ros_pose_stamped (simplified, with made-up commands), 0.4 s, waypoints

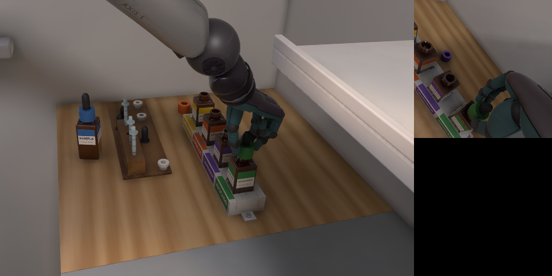R 490 -424 126, 0 1 -100, 97 -26 0, 26, tips 15 25 124, 24 65 126, 6 67 125, -10 41 58, -22 41 53. Base. Camera -84 -709 534, 71 46 -53, 57 -82 7
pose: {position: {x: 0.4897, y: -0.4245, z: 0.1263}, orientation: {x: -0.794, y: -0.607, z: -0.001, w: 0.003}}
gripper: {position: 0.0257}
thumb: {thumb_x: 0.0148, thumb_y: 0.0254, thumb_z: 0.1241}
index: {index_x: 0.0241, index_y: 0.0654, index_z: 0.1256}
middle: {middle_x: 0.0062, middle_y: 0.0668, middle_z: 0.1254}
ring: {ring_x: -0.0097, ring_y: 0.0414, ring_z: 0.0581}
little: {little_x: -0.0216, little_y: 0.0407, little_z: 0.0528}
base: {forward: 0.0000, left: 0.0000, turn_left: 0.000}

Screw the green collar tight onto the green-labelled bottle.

pose: {position: {x: 0.4898, y: -0.4245, z: 0.1240}, orientation: {x: -0.814, y: -0.581, z: -0.001, w: 0.003}}
gripper: {position: 0.0116}
thumb: {thumb_x: 0.0157, thumb_y: 0.0329, thumb_z: 0.1228}
index: {index_x: 0.0236, index_y: 0.0606, index_z: 0.1243}
middle: {middle_x: 0.0061, middle_y: 0.0636, middle_z: 0.1245}
ring: {ring_x: -0.0098, ring_y: 0.0416, ring_z: 0.0579}
little: {little_x: -0.0213, little_y: 0.0408, little_z: 0.0527}
base: {forward: -0.0005, left: 0.0005, turn_left: 0.000}
